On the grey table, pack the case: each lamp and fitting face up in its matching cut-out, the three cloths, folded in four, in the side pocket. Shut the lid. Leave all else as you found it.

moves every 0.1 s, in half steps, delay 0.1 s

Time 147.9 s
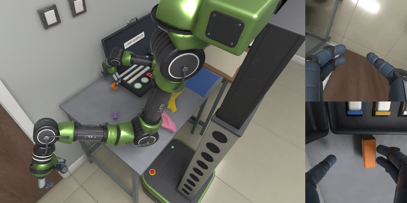C550 R444724481500600500584500445072t500455646i512544647m488544647e544660456 L414696320501600500468500405037t500528646i512474647m488474647e499668357

R507502496
R513504494504500505500
R518504491504500507500
R523506487507498508500
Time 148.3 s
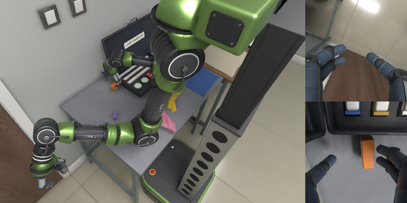C550 R446725480498600501584503445072t500455646i512544647m488544647e547661455 L414696320501600500468500405037t500528646i512474647m488474647e499668357

R523508487507498508500
R522510489
R517512493504500505500
R511512495
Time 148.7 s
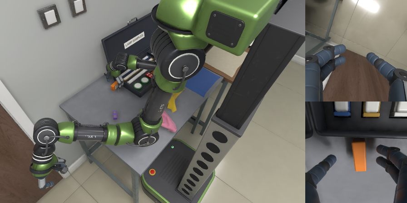C550 R449726478494600504584508446072t500455646i512544647m488544647e553664454 L414696320501600500468500405037t500528646i512474647m488474647e499668357

R507508496
R504504499
hold
hold
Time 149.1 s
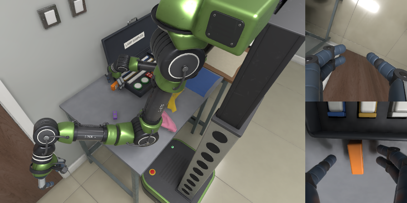C550 R450728477493600505584508446072t500455646i512544647m488544647e554664453 L414696320501600500468500405037t500528646i512474647m488474647e499668357

hold
Rt500504500i500496500m500496500
Rt500505500i500495500m500495500
Rt500505500
Rt500505500i500495500m500495500
Rt500505500i500495500m500495500
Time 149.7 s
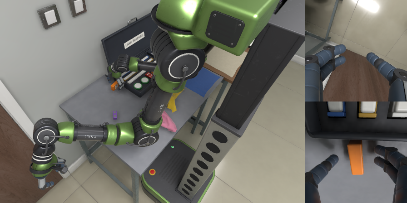C550 R450728477493600505584508446062t500460646i512539647m488539647e554664453 L414696320501600500468500405037t500528646i512474647m488474647e499668357

Rt500505500i500495500m500495500
Rt500505500i500495500m500495500
Rt500505500i500495500m500495500
Rt500505500i500495500m500495500
